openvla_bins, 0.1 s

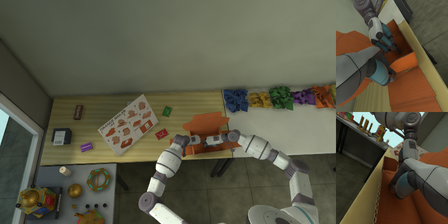R 287 263 1852, -34 44 83, -94 -19 -29, 0, tips 18 55 147, 25 64 155, 9 56 79. L 185 228 1855, -9 18 98, -96 25 -13, 0, tips 19 -48 152, 25 -64 155, 9 -55 78. Base. Camera 2578, -1 -47 -88

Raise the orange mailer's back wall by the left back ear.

128 128 128 128 128 128 1 128 128 128 128 128 128 128 128 128 128 128 128 128 128 128 0 128 128 128 128 128 128 128 128 128 128 128 128
